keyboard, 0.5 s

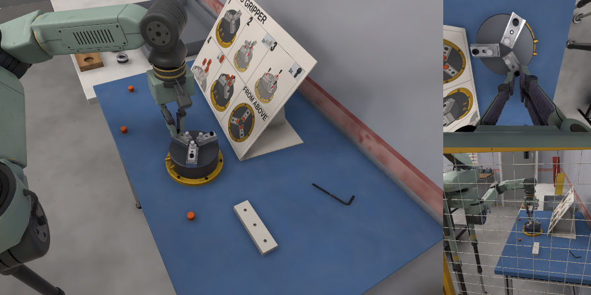R -89 497 502, 0 100 0, -90 0 -45, 9. Camera 601, 3 75 66, 100 -4 0

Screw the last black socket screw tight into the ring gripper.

> d7 e58 x3
